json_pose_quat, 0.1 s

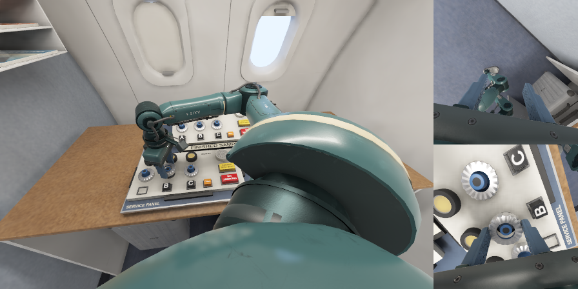R 399 -245 76, 1 0 -100, -43 90 -1, 53. L 239 438 196, 0 0 -100, 92 -40 0, 60. Base. Head -57 42. Camera 76 -70 477, 41 -62 -67, -83 -55 0
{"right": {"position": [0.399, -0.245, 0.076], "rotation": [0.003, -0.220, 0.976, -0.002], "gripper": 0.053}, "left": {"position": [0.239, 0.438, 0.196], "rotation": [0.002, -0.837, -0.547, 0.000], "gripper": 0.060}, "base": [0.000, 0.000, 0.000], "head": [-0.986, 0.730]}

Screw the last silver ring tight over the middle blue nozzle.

{"right": {"position": [0.399, -0.245, 0.066], "gripper": 0.043}}
